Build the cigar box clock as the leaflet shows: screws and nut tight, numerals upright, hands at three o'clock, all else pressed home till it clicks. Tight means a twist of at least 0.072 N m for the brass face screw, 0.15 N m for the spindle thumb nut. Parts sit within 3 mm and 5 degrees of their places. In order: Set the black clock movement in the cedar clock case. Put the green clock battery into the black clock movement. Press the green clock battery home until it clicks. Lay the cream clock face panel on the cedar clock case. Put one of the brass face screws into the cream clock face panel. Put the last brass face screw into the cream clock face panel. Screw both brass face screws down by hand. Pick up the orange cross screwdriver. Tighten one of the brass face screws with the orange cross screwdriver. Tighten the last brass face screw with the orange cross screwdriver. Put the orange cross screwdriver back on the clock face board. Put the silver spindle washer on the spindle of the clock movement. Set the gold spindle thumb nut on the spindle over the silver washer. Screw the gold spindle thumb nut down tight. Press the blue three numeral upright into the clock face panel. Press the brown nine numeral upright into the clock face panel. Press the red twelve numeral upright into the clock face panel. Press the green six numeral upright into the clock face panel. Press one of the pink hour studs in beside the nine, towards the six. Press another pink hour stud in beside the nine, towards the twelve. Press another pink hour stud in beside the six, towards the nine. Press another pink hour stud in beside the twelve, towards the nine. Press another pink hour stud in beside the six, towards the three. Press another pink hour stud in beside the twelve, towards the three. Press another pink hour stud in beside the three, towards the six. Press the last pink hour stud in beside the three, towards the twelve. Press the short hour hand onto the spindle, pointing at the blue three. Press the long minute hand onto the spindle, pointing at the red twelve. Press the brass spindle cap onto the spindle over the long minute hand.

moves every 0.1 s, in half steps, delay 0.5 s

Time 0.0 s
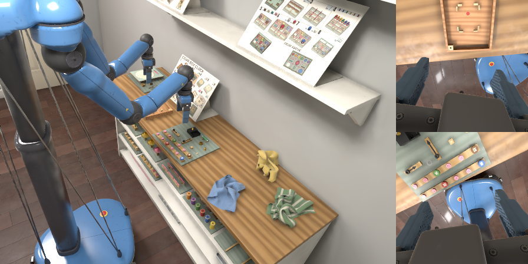C537 R504701541500600500532500405094e453661482 L446705637500600500532500405094e404670574

hold
R500498481503500499500 L500498500503500497500
R503496452504500495500 L501498503508500495500
R505496423507500492500 L500496500508500496500
R505496404508500490500
R506496396506500489500
R508496396503500491500 L500500500
R508496396503500492500
R508496396501500492500
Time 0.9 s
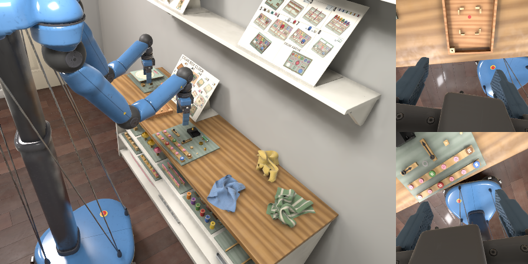C537 R505701531503600503532502405094e450666474 L446705638502600504532503405094e403671572

R508496396499500491500
R510496395496502492500
R517498394496502494500
R525498394495500496500
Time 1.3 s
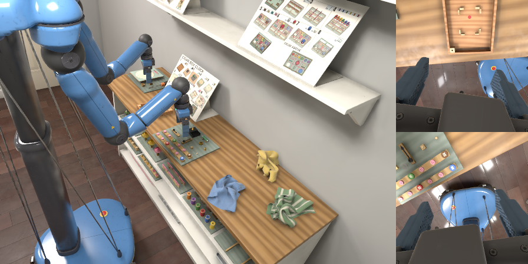C537 R506699508511599508533504406094e442673459 L446705637502600504532503405094e403671572

R529498398494500498500
R530498398492502497500
R525498396492502497500
R519496394492500497500
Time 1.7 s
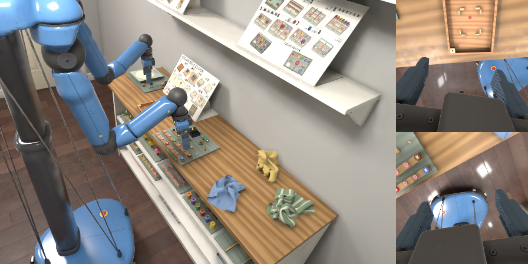C537 R510699482517598507532501405094e435676450 L446705638502600504532503405094e403671572

R511496393494500500500
R501498392494500500500
R496498392492502497500
R494498394492502497500
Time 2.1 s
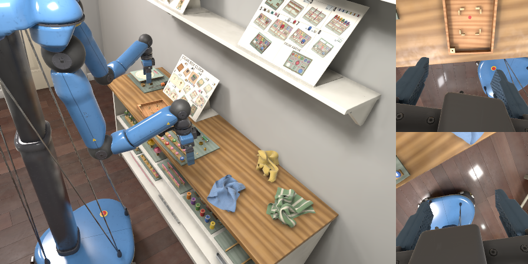C537 R515698462518598503532497405094e434676445 L446705638502600504532503405094e403671572

R492496393492500497500
R492496393492500497500
R493496391491502497500
R493496391491502497500
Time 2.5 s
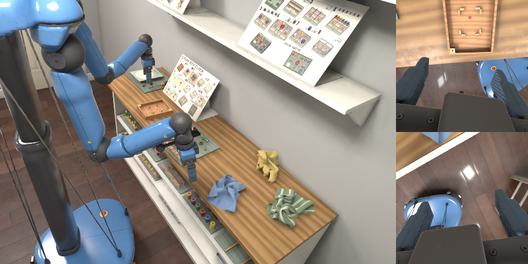C537 R515697435520598499531492405094e433676442 L446705638502600504532503405094e403671572

R493496402490502498500
R493496419492500499500
R496498447494500498500
R500498477
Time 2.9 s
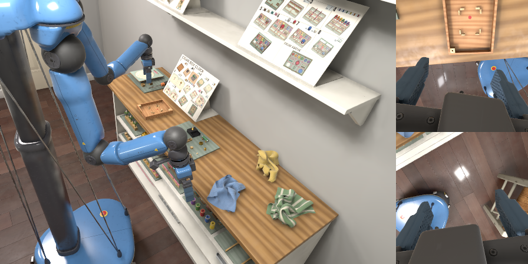C537 R514697415522597494531487406094e433676438 L446705638502600504532503405094e403671572

hold
hold
hold
hold
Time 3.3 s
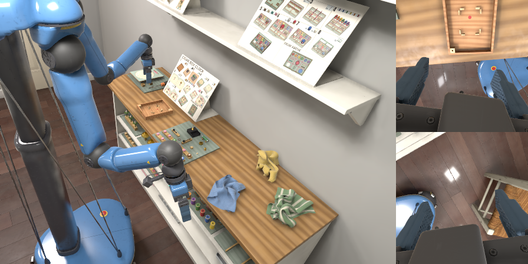C537 R512696397523597489530482406094e434676435 L446705638502600504532503405094e403671572

R500502500
R500508500e500508500 L500506500e498508499
R500518500e502518501 L500518500e498520499
R500528500e503530499 L500530500e498532499
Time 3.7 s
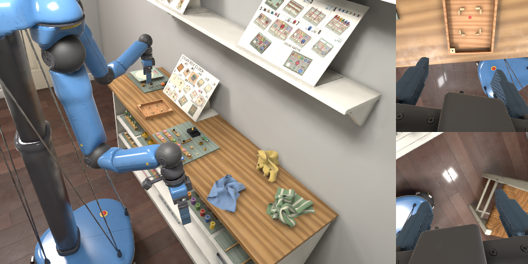C537 R512696397523597489530482406094e435676435 L446705638502600504532503405094e403671572

R500538500e500538500 L500540500e498538499
R500548500e497542501 L500548500e497542497
R500550500e497542503 L500550500e497542497
R500544500e499540502 L500544500e498542499
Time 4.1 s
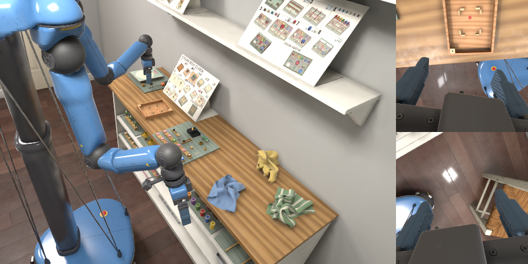C537 R512698397523597489530482406094e434678435 L446707638502600504532503405094e403673572

R500540500e500540500 L500538500e498540499
R500538500e500540500 L500538500e498540499
R500540500e500540500 L500540500e498540499
R500538500e500540500 L500538500e498540499
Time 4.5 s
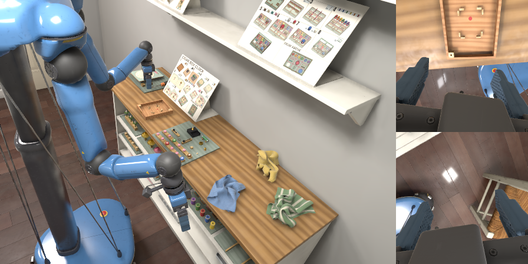C537 R512708397523597489530482406094e434686435 L446718638502600504532503405094e402682571

R500538500e500540500 L500536500e498540499
R500538500e500540500 L500538500e498540499
R498538499e500540500 L498538499e498540499
R498538499e500540500 L498540499e498540499
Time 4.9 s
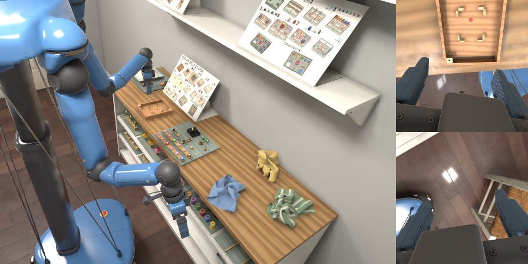C537 R512718397523597489530482406094e434695435 L446727638502600504532503405094e402691571

R500540500e500540500 L500540500e498540499
R500538500e503540499 L500538500e500540500
R500538500e503540499 L500538500e500540500
R500534500e503540499 L500534500e500540500
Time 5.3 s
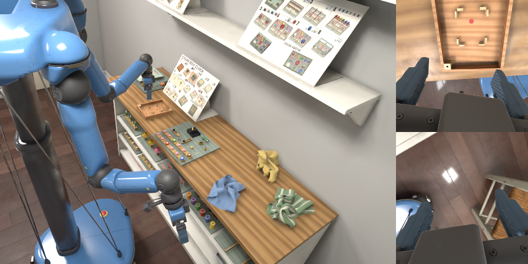C537 R512726397523597489530482406094e434704435 L446735638502600504532503405094e402700571

R500526500e505538498 L500526500e501538503
R500514500e505524498 L500514500e501524503
hold
hold
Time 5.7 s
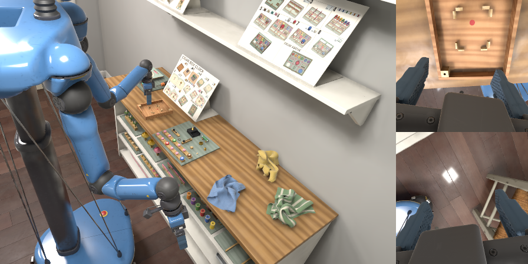C537 R512735397523597489530482406094e434713435 L446744638502600504532503405094e402709571

hold
hold
hold
L510488495504486495478
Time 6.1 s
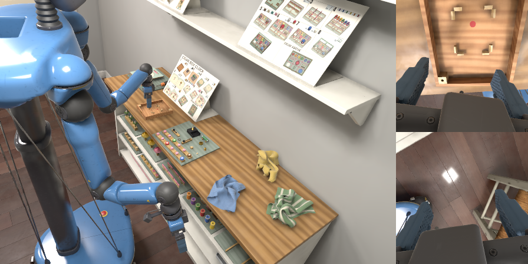C537 R512739397523597489530482406094e435719435 L446748638502600504532503405094e403714572

L522476487505474491500
L537480475503468492500
L548490466499464496500
L553498464497464497500
L556500463495464496500
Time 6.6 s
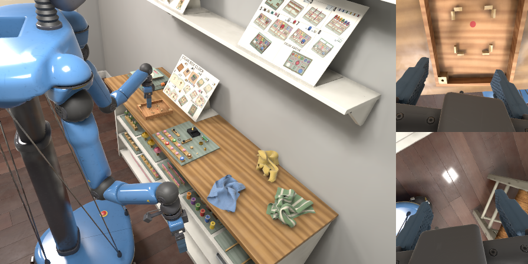C537 R512739397523597489530482406094e435719435 L447747637504600506537504407094e402714571

L555500460494464498500
L555500460494462498500
L555500460494462498500
L555500460494464500500
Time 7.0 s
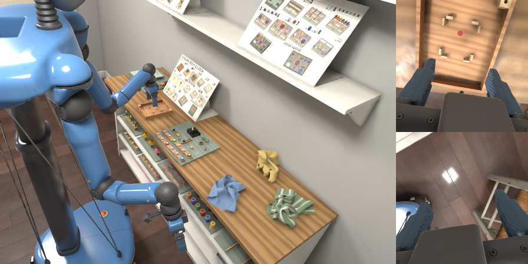C537 R512739397523597489530482406094e435719435 L457744631506600508560503420072e405714569

L555500460496464501500
L555500460496464501500
L555500460496464501500
L554500462496464501500
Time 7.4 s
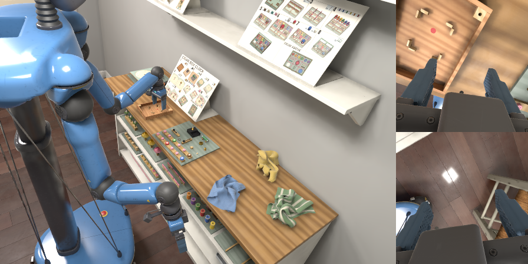C537 R512739397523597489530482406094e435719435 L469744622505600505580499440072e411713568

L554500462496462501500
L555500460496462501500
L555498460498464499500
L555498460498464499500
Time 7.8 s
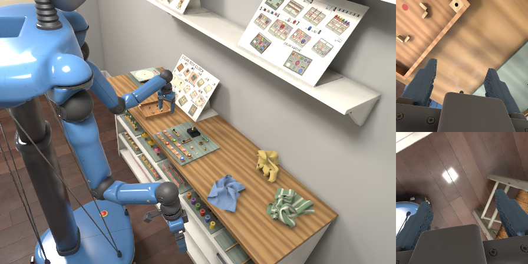C537 R512739397523597489530482406094e435719435 L482744613503600503594498465072e418710568

L555500460498462499500
L556500463498462499500
L556498463498464499500
L555498460498464499500
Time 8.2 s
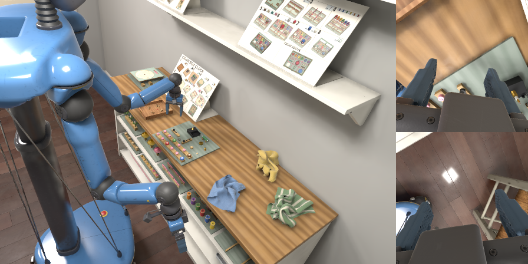C537 R512739397523597489530482406094e435719435 L494744604502600501600498493072e425707567

L555500460500462500500
L554498462500464500500
L551498465498466499500
L543498471498472499500
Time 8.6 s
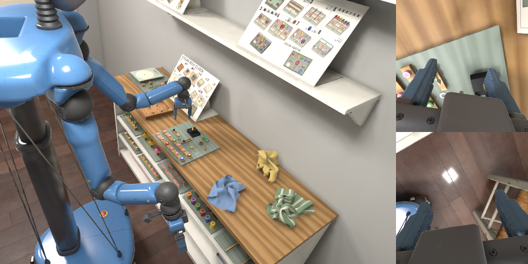C537 R512739397523597489530482406094e435719435 L507744596501600501598499522072e434702565

L523500483500484500500
L506500494
hold
hold
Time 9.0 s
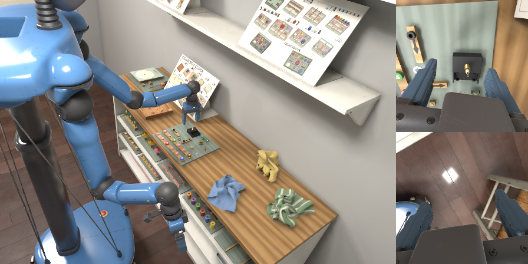C537 R512739397523597489530482406094e435719435 L520744587500600500586500551072e443696563

hold
L500522500
L502544501500498500500
L499550502
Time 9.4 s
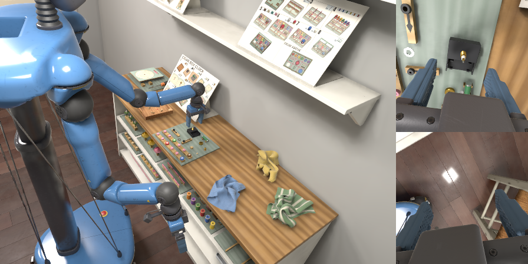C537 R512739397523597489530482406094e435719435 L522744585500600500584500554072e445694562

L499546502
L500538500
L500524500
L500510500
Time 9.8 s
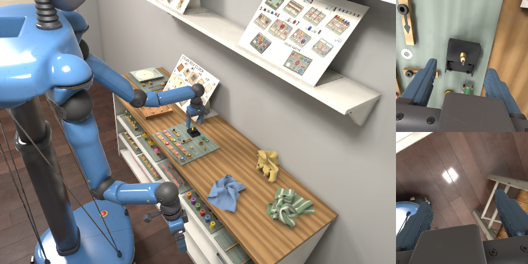C537 R512739397523597489530482406094e435719435 L522751585500600500583500555072e445694562

hold
L500500500
L500500500500500500460
L500500500500500500460
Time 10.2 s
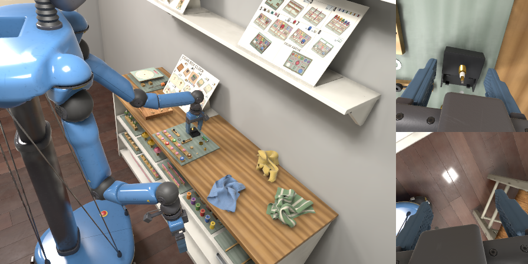C537 R512739397523597489530482406094e435719435 L522758586500600500583500555072e445694563

L500498500500500500460
hold
L498500499500500500460
L498500499500500500460
L500500500500500500490
L500500500500500500490
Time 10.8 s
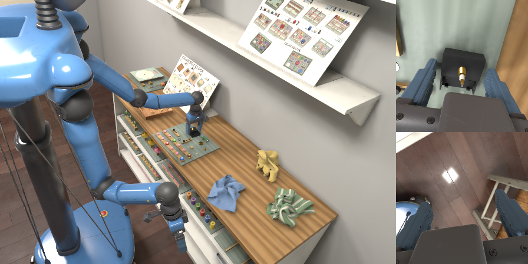C537 R512739397523597489530482406094e435719435 L522758586500600500583500555072e445694563

L500500500500500500490
hold
hold
hold
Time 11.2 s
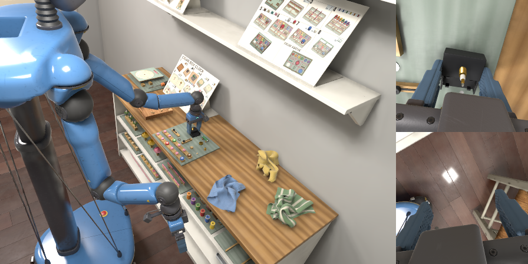C537 R512739397523597489530482406094e435719435 L522758585500600500583500555055e445694563

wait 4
L500476500500504500500
L499452502500510500500
L497438503500520500500
L489434507500530500500
L476448519500534500500
L461470533499536502500
L448486545499536502500
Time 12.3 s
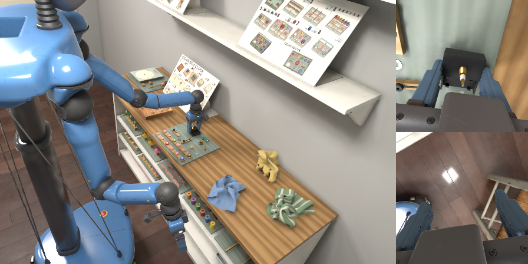C537 R512739397523597489530482406094e435719435 L522751586500600500586500550055e445694562

L440496553500536500500
L438500554500536500500
L438500554499534502500
L438500554502534501500
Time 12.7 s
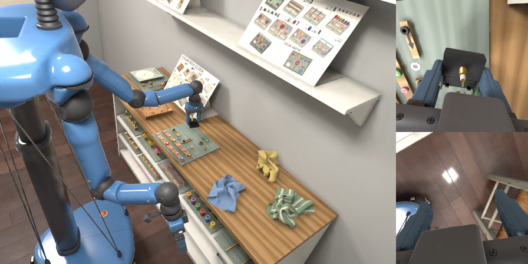C537 R512739397523597489530482406094e435719435 L517742590501600500596499529055e442697564

L440500555503536499500
L440500555503536499500
L440500555503534497500
L440498555506534496500
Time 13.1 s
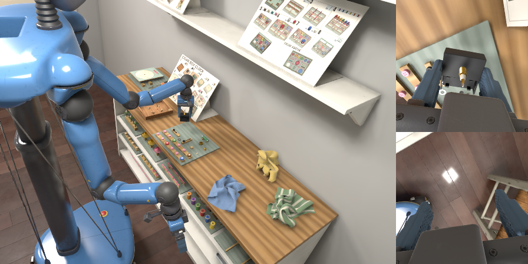C537 R512739397523597489530482406094e435719435 L503741602501600500600499502055e433702568

L440498555508536496500
L440498555507536498500
L440498555504534499500
L438500554504534501500
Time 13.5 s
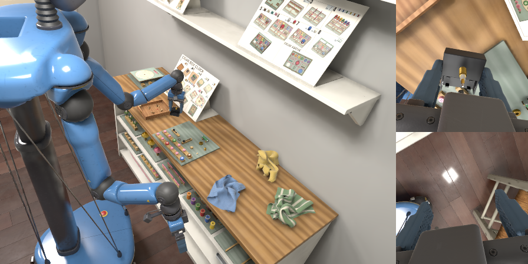C537 R512739397523597489530482406094e435719435 L488741615504600502596497472055e424706571

L438500554506536502500
L440502553503536503500
L445508546502534505500
L458526534498534506500
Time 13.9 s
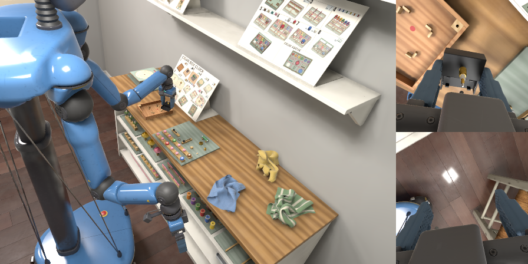C537 R512739397523597489530482406094e435719435 L476741626506600504586497449055e417709573

L474542520495532507500
L486552510495524507500
L495552502496516505500
L501532498497508503500
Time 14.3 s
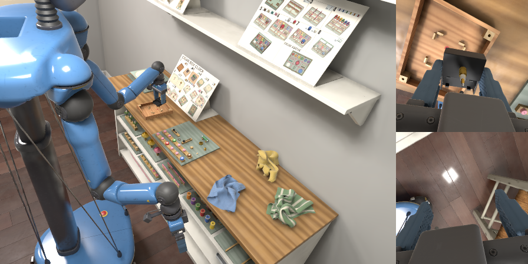C537 R512739397523597489530482406094e435719435 L463742637505600505569500428055e411710577

L501508498
hold
hold
L498510499
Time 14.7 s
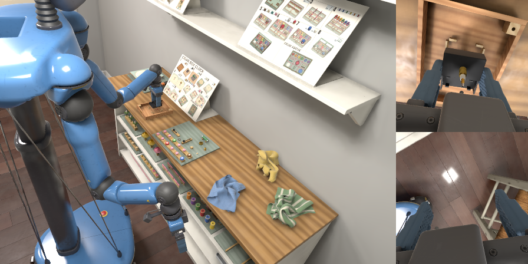C537 R512739397523597489530482406094e435719435 L459754640501600500554499416055e410709578

L498522499
L498524499
L500518500500500500514
L500510500500500500511
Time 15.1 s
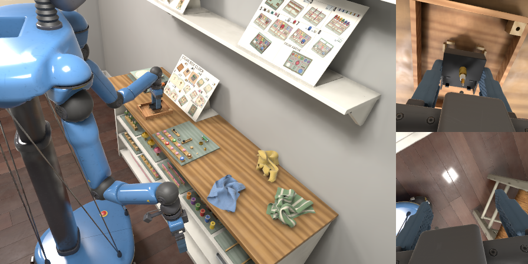C537 R512739397523597489530482406094e435719435 L459754640501600500553499415055e411709578

hold
hold
hold
hold
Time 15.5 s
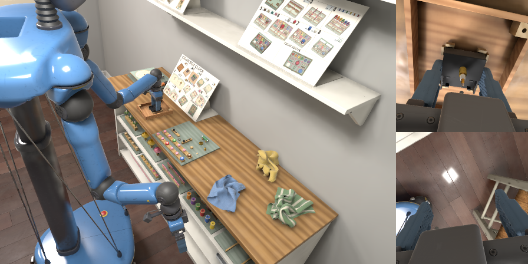C537 R512739397523597489530482406094e435719435 L459759640501600500553499415055e410710578

L498478499
L498458499
L500448500
L503448497500496500460
L518456485501486496500
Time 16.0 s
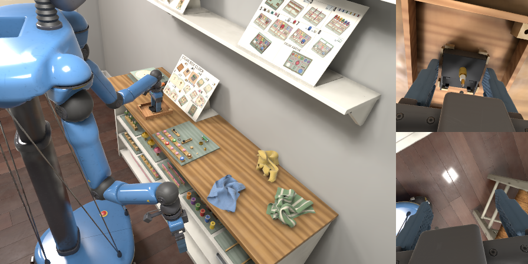C537 R512739397523597489530482406094e435719435 L459759640501600500553499415066e410710578

L536470472500478494500
L552484457498470495500
L561494448495466496500
L565500443493466495500
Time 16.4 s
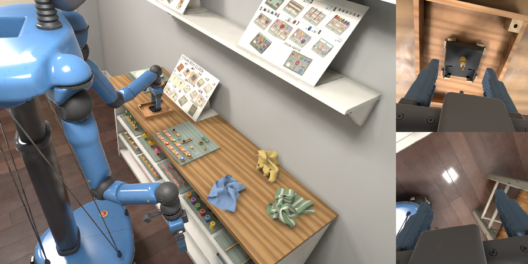C537 R512739397523597489530482406094e435719435 L460748639501600500556499417065e411709579

L567500444493466495500
L565498445493466495500
L565500443491466495500
L565500445491466497500
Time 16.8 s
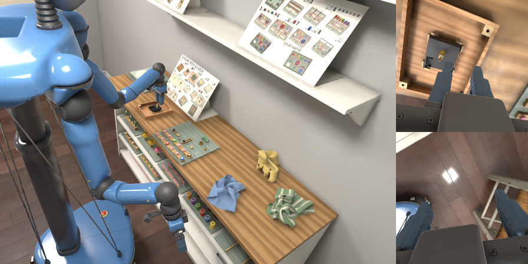C537 R512739397523597489530482406094e435719435 L472745629505600499573495432026e414709576

L565498445492466497500
L565498445492466497500
L563500444491466497500
L563498444491466497500
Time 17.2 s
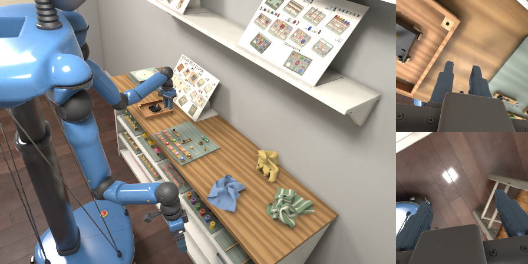C537 R512739397523597489530482406094e435719435 L485745618509600496587490451026e420708573

L563498444490466498500
L562500446490466498500
L562498446488466498500
L562498446487466500500
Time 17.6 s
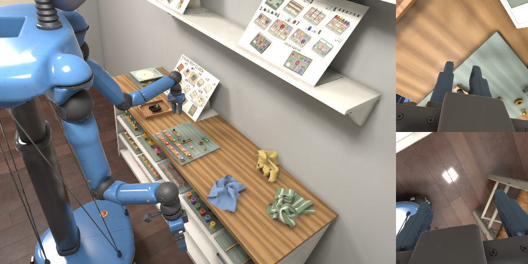C537 R512739397523597489530482406094e435719435 L499745606512599492596487476026e426706570

L562498446489468500500
L562498446489468502500
L560498447487466502500
L560498447489466502500
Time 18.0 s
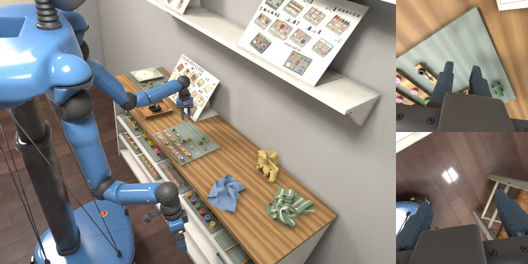C537 R512739397523597489530482406094e435719435 L513745594515598488599485504026e433702567

L559500449488468504500
L553504453486468503500
L545514459488470504500
L531526473490472505500
